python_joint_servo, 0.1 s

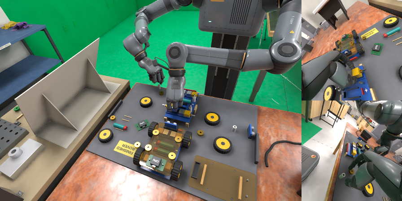R joints 1 67 -10 126 94 -67 -46, 429 -230 66, 0 5 -100, 19 98 5, 15, tips 17 24 124, 25 68 125, 6 44 75, -13 41 66. L joints 61 18 -69 92 34 -99 102, 560 -71 79, -11 -5 -99, -91 -40 12, 8, tips 17 -29 124, 25 -63 125, 6 -45 64, -14 -43 57. Torso joints 594. Camera 992 161 595, -56 -45 -69, -53 84 -12
right.servo_j([0.013, 1.174, -0.180, 2.196, 1.648, -1.168, -0.805])
right.gripper.move(0.015)
right.move_thumb(0.017, 0.024, 0.124)
right.move_index(0.025, 0.068, 0.125)
right.move_middle(0.006, 0.044, 0.075)
right.move_ring(-0.013, 0.041, 0.066)
left.servo_j([1.069, 0.315, -1.205, 1.604, 0.586, -1.727, 1.777])
left.gripper.move(0.008)
left.move_thumb(0.017, -0.029, 0.124)
left.move_index(0.025, -0.063, 0.125)
left.move_middle(0.006, -0.045, 0.064)
left.move_ring(-0.014, -0.043, 0.057)
torso.move(0.594)

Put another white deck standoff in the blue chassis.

right.servo_j([-0.012, 1.153, -0.222, 2.189, 1.607, -1.138, -0.835])
right.gripper.move(0.010)
right.move_thumb(0.017, 0.028, 0.123)
right.move_index(0.025, 0.063, 0.125)
right.move_middle(0.006, 0.044, 0.074)
right.move_ring(-0.013, 0.040, 0.066)
left.servo_j([1.062, 0.308, -1.214, 1.594, 0.576, -1.721, 1.784])
left.gripper.move(0.000)
left.move_thumb(0.020, -0.045, 0.119)
left.move_index(0.024, -0.048, 0.119)
left.move_ring(-0.013, -0.043, 0.057)
